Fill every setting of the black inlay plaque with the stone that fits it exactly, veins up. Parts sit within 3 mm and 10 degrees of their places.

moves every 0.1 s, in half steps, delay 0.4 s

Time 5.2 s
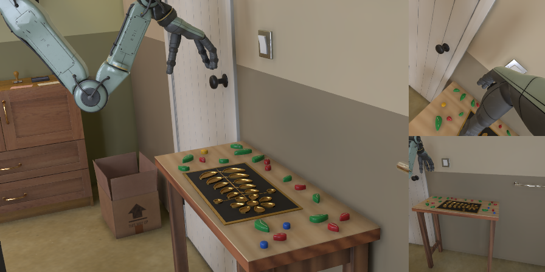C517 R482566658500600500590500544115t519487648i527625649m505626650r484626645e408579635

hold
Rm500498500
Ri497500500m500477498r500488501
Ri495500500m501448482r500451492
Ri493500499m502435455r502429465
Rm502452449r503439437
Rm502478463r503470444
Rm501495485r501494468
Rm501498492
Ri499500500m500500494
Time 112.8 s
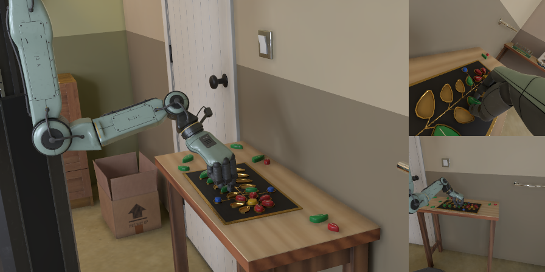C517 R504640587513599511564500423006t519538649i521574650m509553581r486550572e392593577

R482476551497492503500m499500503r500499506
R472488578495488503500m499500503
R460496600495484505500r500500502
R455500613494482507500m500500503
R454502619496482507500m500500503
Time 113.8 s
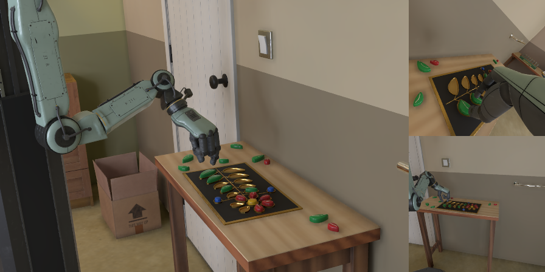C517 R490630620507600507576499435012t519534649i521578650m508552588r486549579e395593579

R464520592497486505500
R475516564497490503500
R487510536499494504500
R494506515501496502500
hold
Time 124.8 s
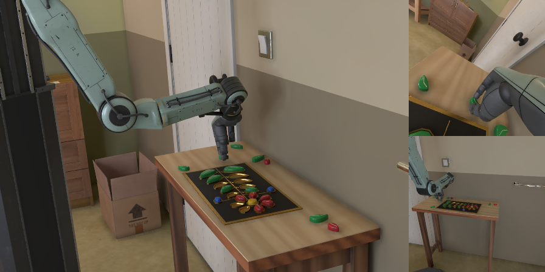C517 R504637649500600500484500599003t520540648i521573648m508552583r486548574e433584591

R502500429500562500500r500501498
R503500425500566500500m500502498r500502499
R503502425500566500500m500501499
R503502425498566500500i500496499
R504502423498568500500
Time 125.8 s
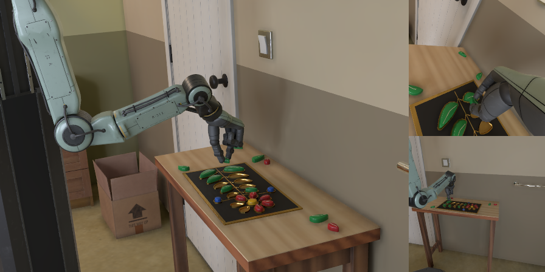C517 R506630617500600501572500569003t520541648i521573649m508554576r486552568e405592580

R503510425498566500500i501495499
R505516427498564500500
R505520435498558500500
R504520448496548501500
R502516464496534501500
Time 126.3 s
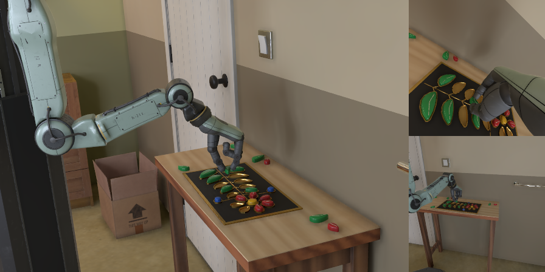C517 R507630595500600501599500510003t520541648i521573649m508554575r486552568e394593578

R501512480498520500500
R500506492t501504499i500496499
Rt501502500i500499500m500499502r500499501
R500500500t501501500m500499504r500498503
Rm500499505r500498504
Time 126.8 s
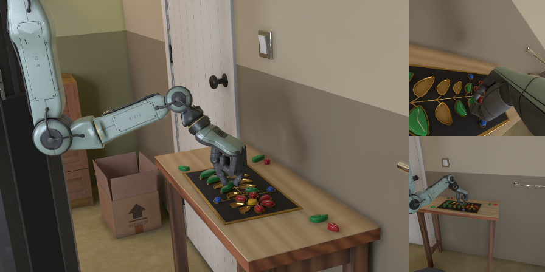C517 R508634579501600501593500462003t520541648i522573649m508554575r486552568e393593578

Rt501502500i500497499
R502502500500504502500m500500503r500500502
R502506500500508502500
R504510499500510502500r500500501
R504514499498512501500
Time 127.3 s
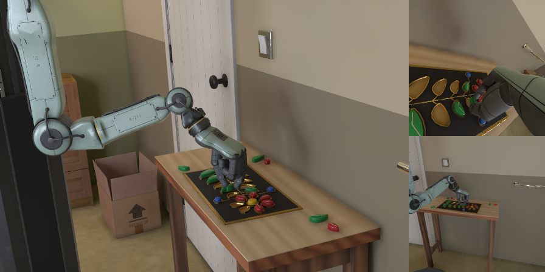C517 R508635578501600500591499459003t520541648i521573650m508553579r486550570e393593578

R504516501498510500500
R502516500500504500500t500503499
R500512498
R500506498
R498504500
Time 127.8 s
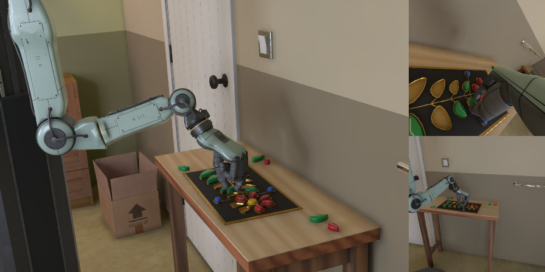C517 R508637578499600500588500452003t520540649i521573649m508553582r486550573e395593578

hold
hold
hold
R500502500t500501500i500499500
Rt500499500i500499500
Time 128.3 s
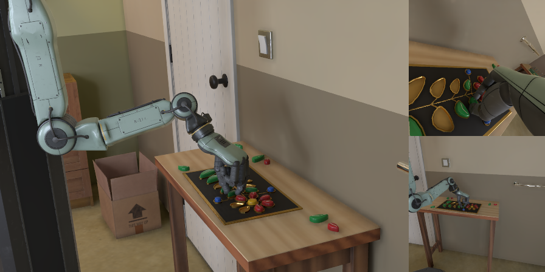C517 R509640578499600500587500451003t520541648i521573649m508553582r486550573e396593578

Ri500501500
R498502501t500499500
R498492501t500499500i500501500
R498480501t500498500i500501500
R501466502t500497500i500501500m500500501r500500501
R503456507500498500500t500497500m500499504r500499504
R502462525498490501500i500502500r500499505
R503476548495482503500t500498500m500499504r500499505
R507488576495472503500m500500503
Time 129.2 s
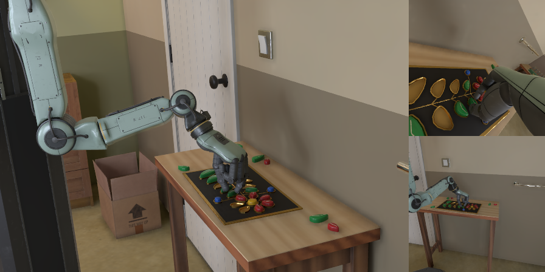C517 R508637579499600500587500451006t520539648i521575650m508553582r486550573e395593578

R511496595493464503500m500500503r500500502
R509500609491458504500i499500500r500500501
R509500617491456502500m500501502
R509500619492456500500
R509500619492454500500
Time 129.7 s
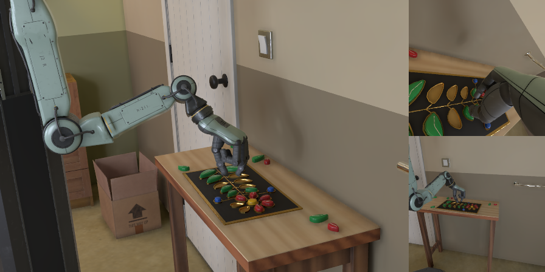C517 R509630592498600495594500466009t520536648i521577650m508552587r486549579e399593579

R509500619492454500500
R507500619490454500500
R507500619490454498500
R507500619493454496500
R507502619493454496500
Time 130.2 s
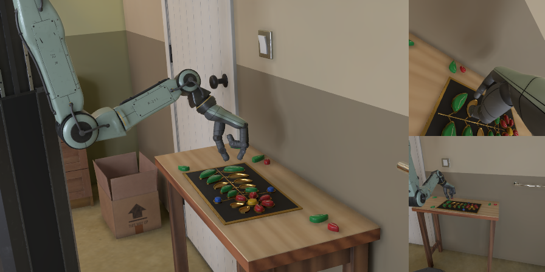C517 R512630623501599485600500508010t520536648i521577650m508553590r486549579e407592585

R506504616493454494500
R506508614495454495500
R507514612495456495500
R505518600496462493500
R504520581497468493500
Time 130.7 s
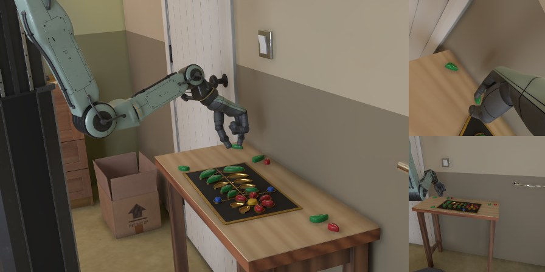C517 R514630656512597477587501549010t520536648i521577650m508553590r486549579e416588596

R504516554499478496500
R503508531500488498500
R501504513502494499500
hold
hold
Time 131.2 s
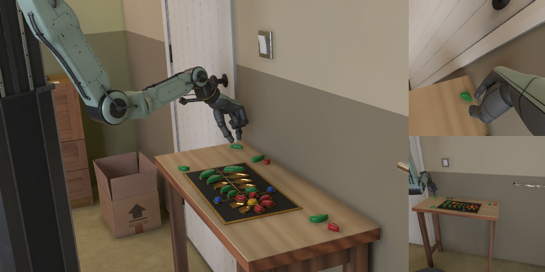C517 R516634683525594477564501577010t520536648i521577650m508553590r486549579e424583608

hold
R500504500t500497500i500503500
R502508500t500495500i500505500
R502512500
R501516502500498500500i499503500
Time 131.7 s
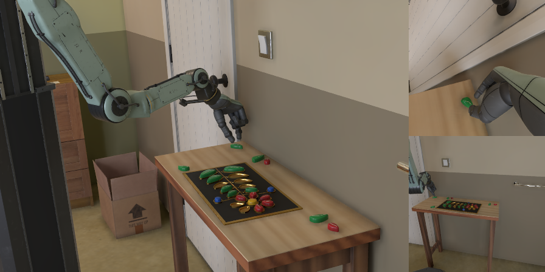C517 R517635685527594479561500579010t520536648i521577650m508553590r486549579e425582610

R501520502i499501500
R500520500
R500514500
R500508500
R500504500
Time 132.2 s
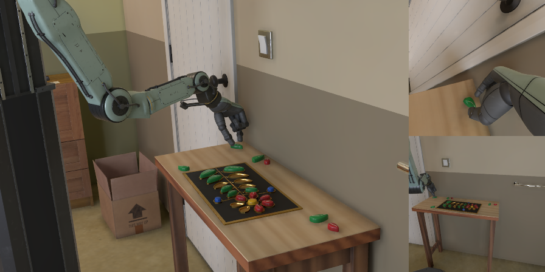C517 R517638686527594479560500580017t520531648i520582650m508553590r486549579e426582610

hold
Rt500500501
hold
hold
Rt500504500i500496500
Rt500506500
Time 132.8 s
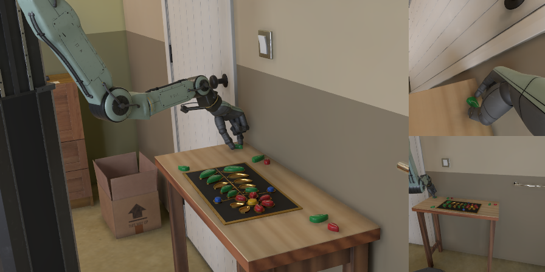C517 R517641686527594480560500580017t519531648i520582650m508553590r486549579e426582610

hold
Rt500505500i500496500
Rt500505500i500496500
Rt501505500i501495500
Rt501505500i501494500
Rt500502499i500497499
Rt501505498i501494498m500500498r500500498
